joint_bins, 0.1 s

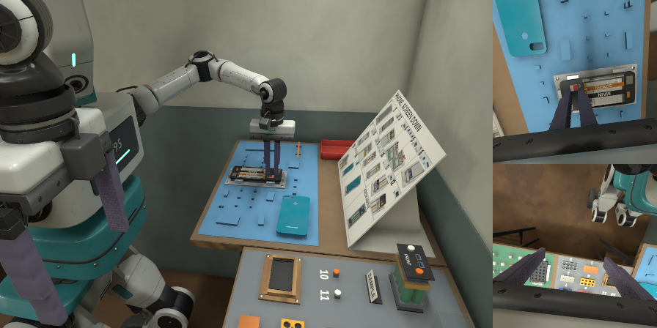R joints 10 134 22 108 -37 101 -152, 292 -330 285, 0 0 -100, 0 100 0, 128. L joints 115 58 -115 102 -78 84 -52, 458 315 36, 0 0 -100, -100 4 0, 14. Torso joints 247. Base. Camera 522 -582 568, -14 86 -49, 99 14 -3

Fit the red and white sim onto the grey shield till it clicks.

128 128 128 128 128 128 128 255 128 128 128 128 128 128 128 38 128 128 128 128
